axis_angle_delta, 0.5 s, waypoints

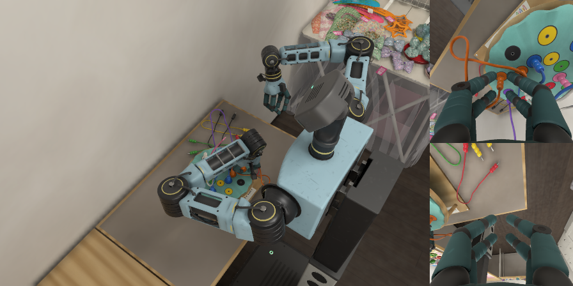R 334 -316 227, -33 9 -94, -25 -97 0, 14, tips 18 -15 131, 19 15 131, -19 15 131, -19 -15 131. L 306 -48 164, 19 -18 -97, 68 73 0, 15, tips 18 16 131, 19 -15 131, -19 -16 131, -19 15 131. Base. Camera -92 681 1360, 36 -49 -79, -80 -60 0

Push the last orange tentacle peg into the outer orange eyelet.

right position: 0.0 0.0 0.0; rotation: -0.42 -0.61 0.67 0.4; gripper: 1.4; thumb: 0.0 0.0 0.0; index: 0.0 0.0 -0.1; middle: 0.0 0.0 -0.1; ring: 0.0 0.0 -0.1
left position: -0.3 -0.1 -0.1; rotation: 0.68 0.74 0.01 11.9; gripper: 1.4; thumb: 0.0 -0.1 0.0; index: 0.0 0.0 0.0; middle: 0.0 0.1 0.0; ring: 0.0 0.0 0.0
base: 0.0 0.0 0.0
